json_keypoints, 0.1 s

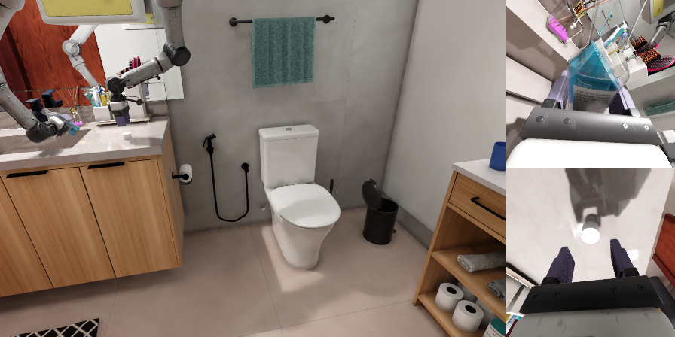R 200 55 1018, 0 0 -100, -100 8 0, 60. L 291 352 1014, 98 -19 -3, -11 -68 72, 61. Base. Camera -1209 -321 1385, 89 -16 -44, -19 -98 -3
{"right": {"points": [199.7, 54.5, 1138.1, 239.6, 51.6, 1018.1, 159.8, 57.8, 1018.1]}, "left": {"points": [173.0, 375.1, 1018.5, 286.5, 324.7, 1043.6, 295.1, 379.9, 985.2]}, "base": [0.0, 0.0, 0.000]}

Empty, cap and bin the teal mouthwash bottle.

{"right": {"points": [199.8, 54.5, 1138.1, 239.7, 51.7, 1018.1, 159.9, 57.9, 1018.1]}, "left": {"points": [171.9, 365.9, 1010.4, 286.5, 322.4, 1035.6, 292.5, 362.4, 977.2]}, "base": [0.0, -0.1, 0.000]}
